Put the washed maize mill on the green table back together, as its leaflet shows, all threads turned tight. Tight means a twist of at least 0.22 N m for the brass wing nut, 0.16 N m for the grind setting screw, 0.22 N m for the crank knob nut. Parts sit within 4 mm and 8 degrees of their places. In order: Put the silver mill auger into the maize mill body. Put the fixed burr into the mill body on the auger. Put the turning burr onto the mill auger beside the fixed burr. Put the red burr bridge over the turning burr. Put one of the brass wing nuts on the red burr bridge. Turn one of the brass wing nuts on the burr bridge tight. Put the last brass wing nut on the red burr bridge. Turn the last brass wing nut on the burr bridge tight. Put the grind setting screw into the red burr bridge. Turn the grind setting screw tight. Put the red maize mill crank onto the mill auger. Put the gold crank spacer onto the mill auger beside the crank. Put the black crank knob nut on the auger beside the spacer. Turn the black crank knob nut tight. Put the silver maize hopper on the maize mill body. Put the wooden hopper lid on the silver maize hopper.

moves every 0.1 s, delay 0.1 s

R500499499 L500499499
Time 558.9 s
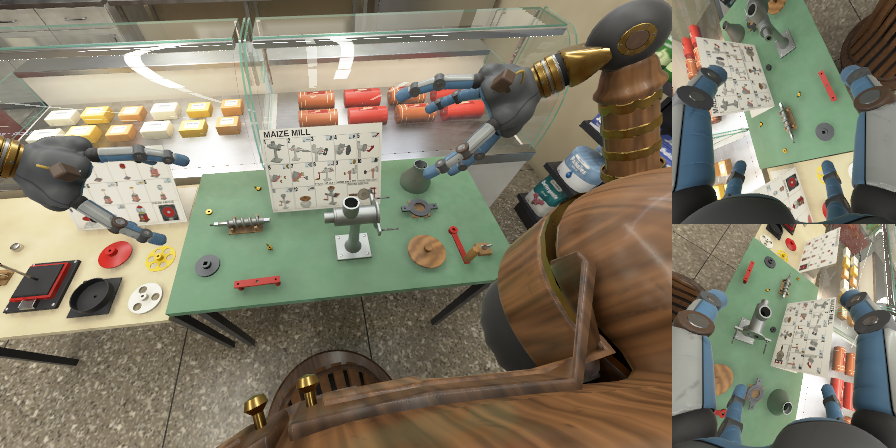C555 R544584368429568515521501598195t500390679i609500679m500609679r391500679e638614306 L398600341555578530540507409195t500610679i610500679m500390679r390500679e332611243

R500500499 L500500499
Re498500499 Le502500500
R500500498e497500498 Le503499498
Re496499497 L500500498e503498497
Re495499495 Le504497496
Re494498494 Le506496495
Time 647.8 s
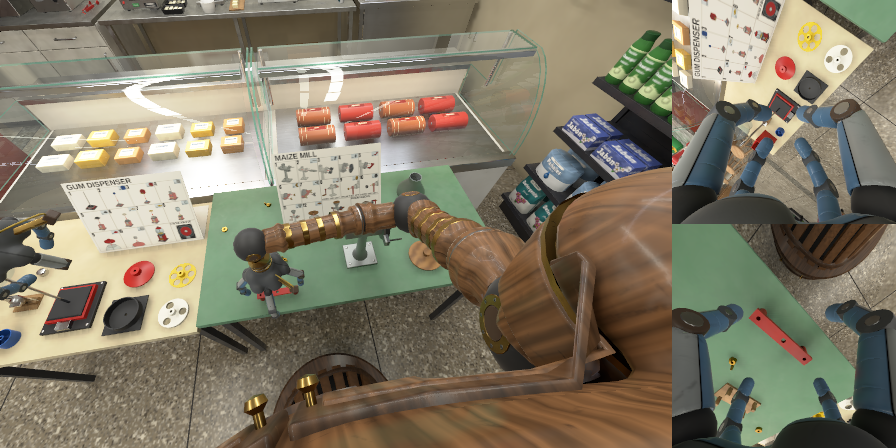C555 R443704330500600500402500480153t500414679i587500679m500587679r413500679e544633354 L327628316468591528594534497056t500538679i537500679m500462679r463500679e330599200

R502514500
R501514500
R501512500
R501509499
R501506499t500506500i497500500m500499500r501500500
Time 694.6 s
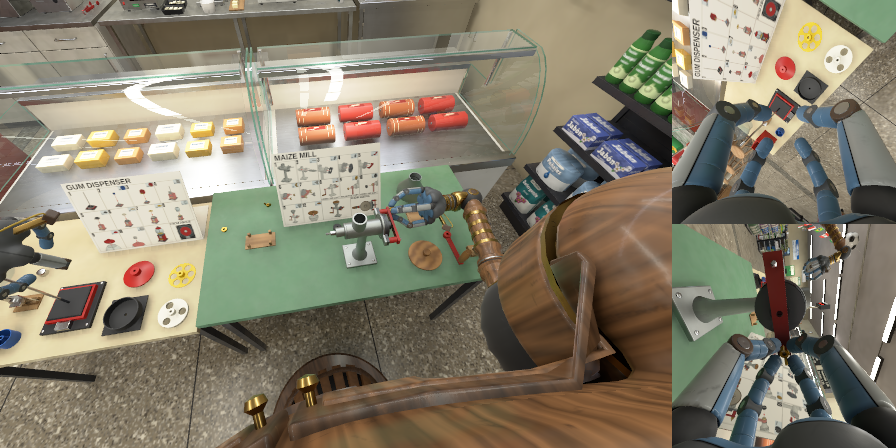C555 R544677390402500483486444582019t500481679i519500679m501520679r482500678e600655301 L327628316468591528594534497056t500538679i537500679m500462679r463500679e329599201

R500500499453500492500
R501499499453500492500m497498499e510493501
R501499499453500492500
R501500499453500492500m498498500e511491502
R501500499453501492500
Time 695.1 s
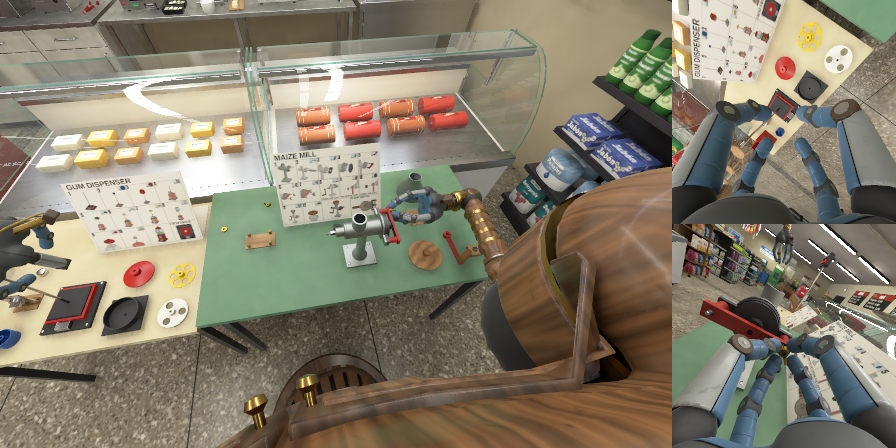C555 R544676390402500482483533593018t500481679i519500679m500519679r482500678e605652302 L327628316468591528594534497056t500538679i537500679m500462679r463500679e329599201

R501499499452500491500
R500499499451500492500e512490504
R500500499451501492500m498499499
R501499499451500491500
R501499499450500491500m499500499e513487506
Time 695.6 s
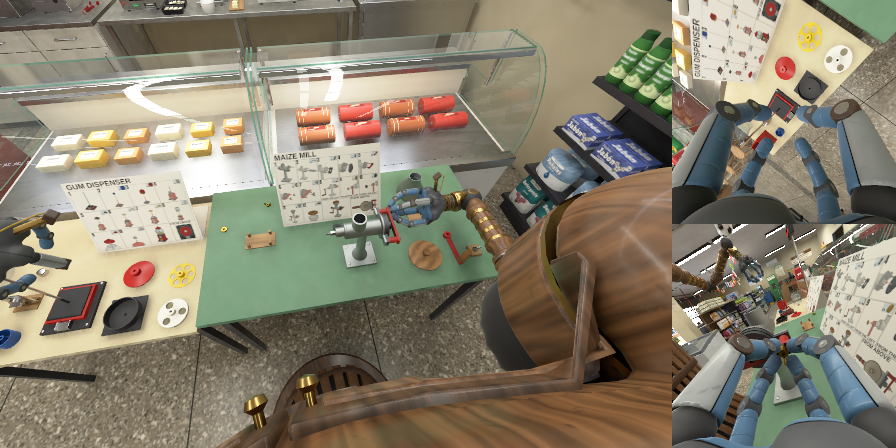C555 R544677390401500483495596528017t500481679i519500679m499518679r482500678e611647302 L327628316468591528594534497056t500538679i537500679m500462679r463500679e329599201

R501500499450500492500
R501500499451501492500e513486506
R500499499451500491500m500499500
R501499499450500491500
R501499500453501492500e512484508
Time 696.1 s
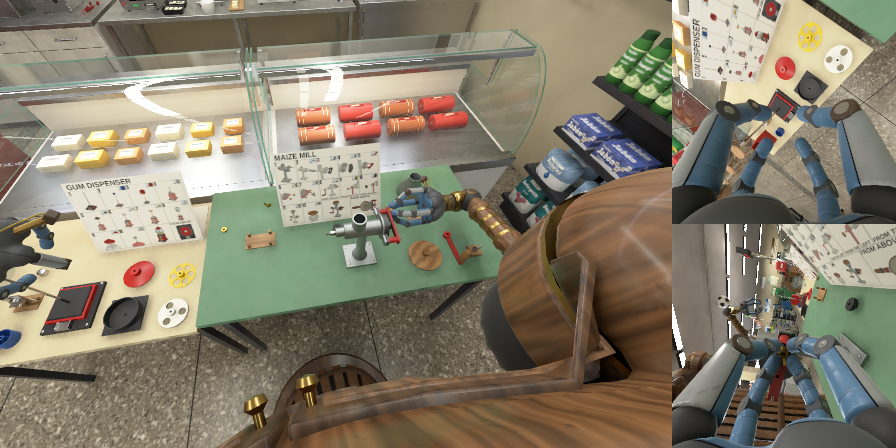C555 R544677390402500482511577437017t500482679i519500679m499518678r482500678e618640305 L327628316468591528594534497056t500538679i537500679m500462679r463500679e329599201

R501499500471500495500
R500500499490500498500m501500500
Rt500500499
Rt500499500
R502499499502500500500t500500501
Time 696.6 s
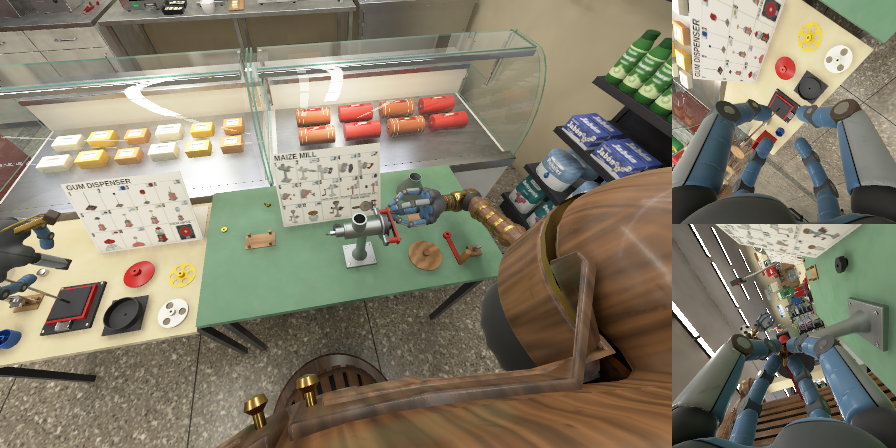C555 R544677390401500483516540410017t500482678i519500679m500519679r482500678e622636307 L327628316468591528594534497056t500538679i537500679m500462679r463500679e329599200

R508499500510500502500t500500501
R514500501520500504500t500501500
R512500501534500506500
R508499501545500507500e491510499
R503499500549500508500e490511499
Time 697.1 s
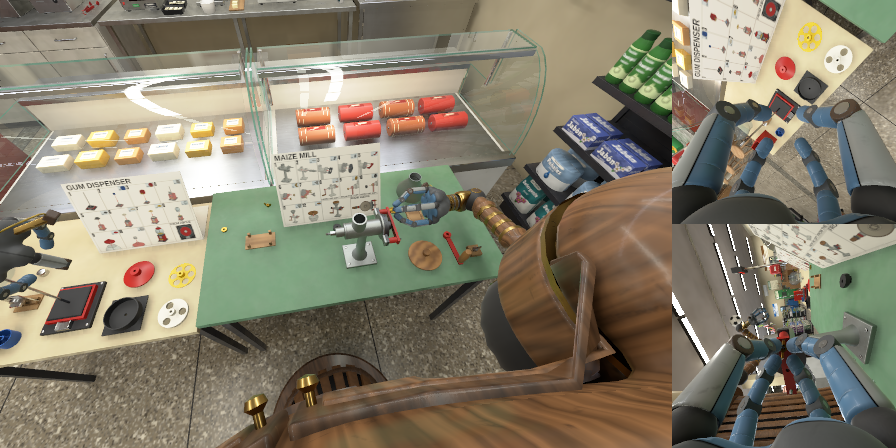C555 R548677391401500483512567427017t500482679i519500679m500519679r482500678e620638306 L327628316468591528594534497056t500538679i537500679m500462679r463500679e329599200

R501499499549500508500
R499499498549499508500
R500499499549499509500e488510500
R500499499549500509500
R500499499550500509500
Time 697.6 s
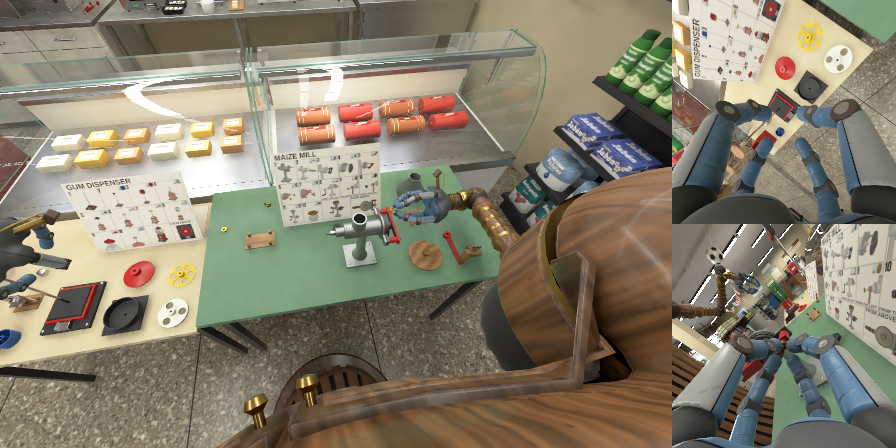C555 R549677391401500483498599512017t500482679i519500679m500519679r482500678e614645304 L327628316468591528594534497056t500538679i537500679m500462679r463500679e329599201

R500499499549500508500e489507501
R500500499548499508500
R500500499547499508500
R500499499547500508500e491507501
R500499499547500508500
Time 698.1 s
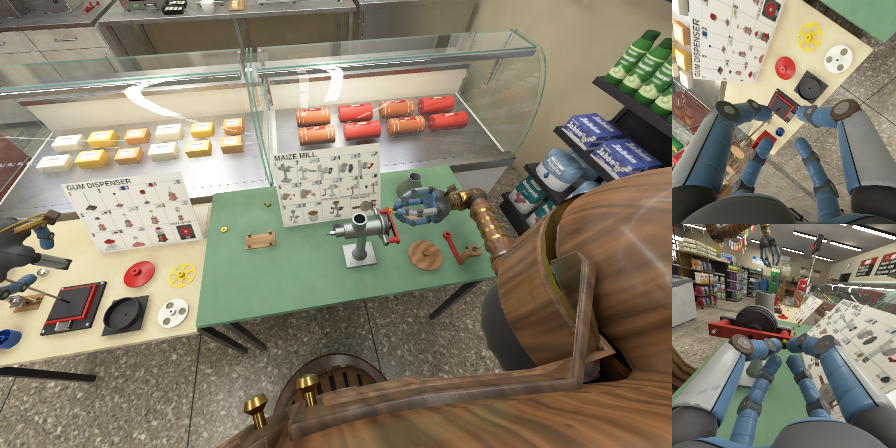C555 R549677391402500483485547587017t500482679i519500679m500519679r482500678e607650303 L327628316468591528594534497056t500538679i537500679m500462679r463500679e329599200

R500499499547500508500
R500499499547500508500e492505503
R500499499547500508500
R501499499547500508500e494503503
R500500499547499508500
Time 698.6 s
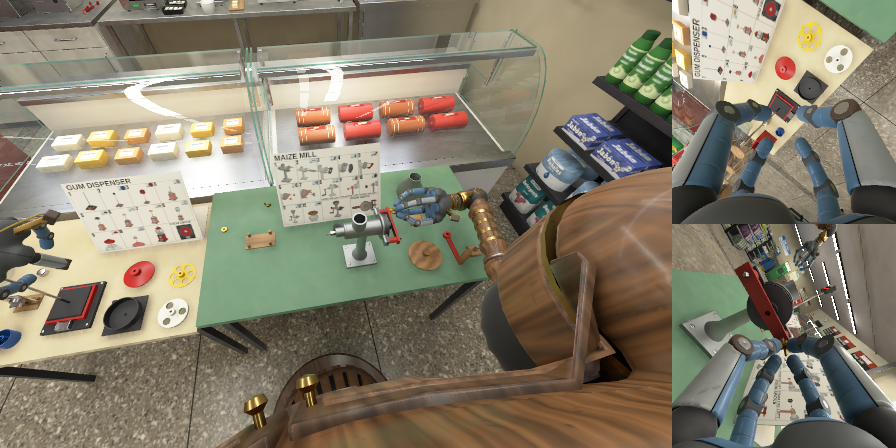C555 R549677391401500483485458590017t500482679i519500679m500519679r482500678e602654303 L327628316468591528594534497056t500538679i537500679m500462679r463500679e330599200

R500499499547500508500
R500499499547500508500e494504502
R500499499547500508500
R500499499547500508500
R498500499547500508500e494502502
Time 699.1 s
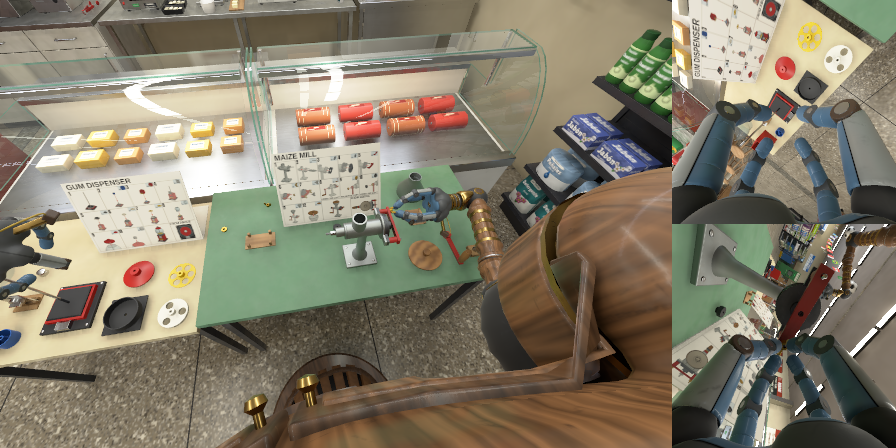C555 R549676391401500483497402521017t500482679i519500679m500519679r482500678e598656303 L327628316468591528594534497056t500538679i537500679m500462679r463500679e330599200

R496500498545500507500e498501500
R489499497538500506500e496503497
R485499496522500504500
R491500497490500499500
R498499499463500494500
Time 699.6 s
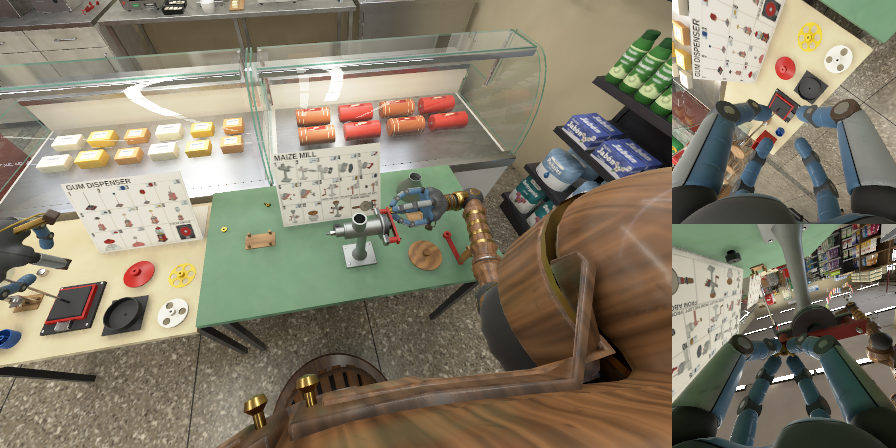C555 R544677390402500483509413451017t500482679i519500679m500519679r482500679e594658302 L327628316468591528594534497056t500538679i537500679m500462679r463500679e329599200

R501499499454500492500e508496500
R501500499453500492500
R500500499452500492500e508495501
R500500499452500492500i499502499
R500500499453500492500
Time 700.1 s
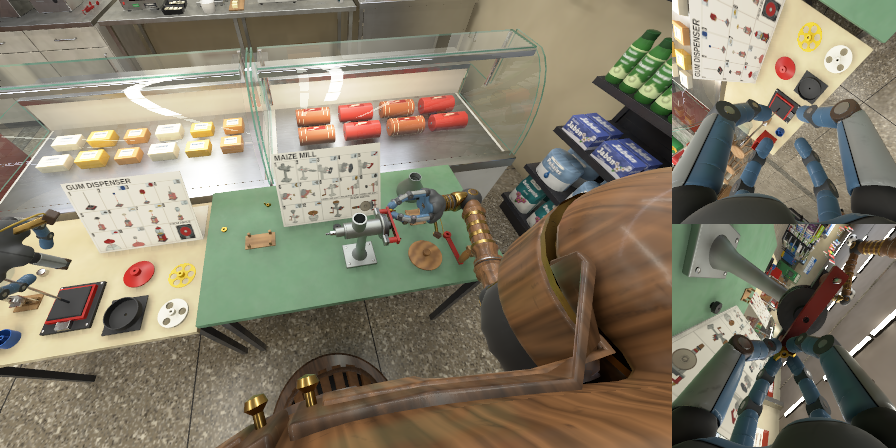C555 R544677390401500483495405530017t500482679i519499679m500519679r481501679e597657301 L327628316468591528594534497056t500538679i537500679m500462679r463500679e329599200

R500499499453500492500r500498500e509494502
R501499499453500492500r501497500
R501499499453500492500t500501499e510494502
R500497499453500492500i497502499r501499500
R500493498453500493500t500504498i495504498r500501500e510492502
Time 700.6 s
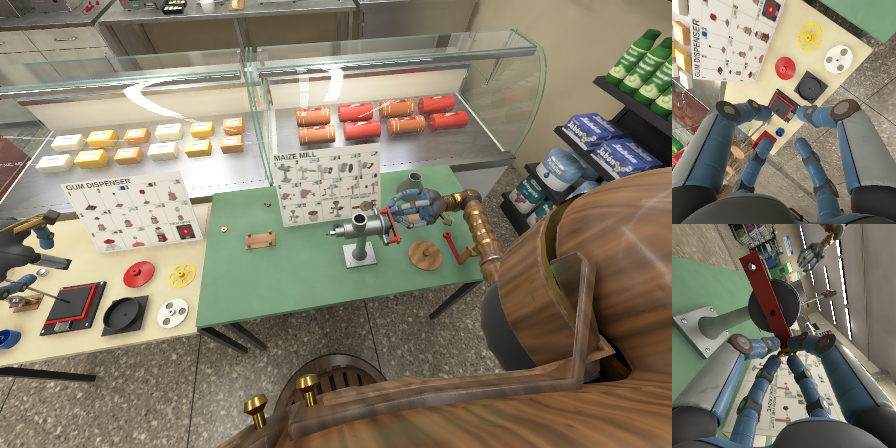C555 R544678390401501483484467593021t500478680i523498680m500519679r481499679e602654301 L327628316468591527594534497056t500538679i537500679m500462679r463500679e329599200

R499489497452500494500t500506497i490507497e511491503
R499488498451500493500i487507496e512490504 L498500496500500500500
R499499499451500492500t500501500i493506498e511491505
R500501500450500492500t500499500
R500501500450500492500t500499501e511490504
